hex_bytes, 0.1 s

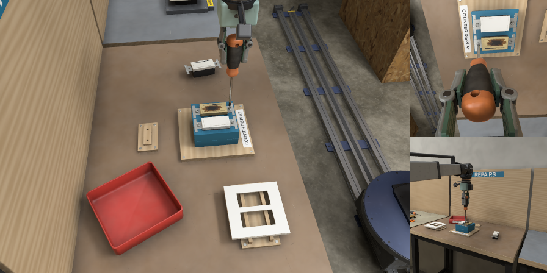R 60 471 613, 0 100 1, -100 0 -9, 32. Base. Camera 700, 0 77 63, 100 0 0

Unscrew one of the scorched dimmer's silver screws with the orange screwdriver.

8008008008057FFAB5FFF800800800
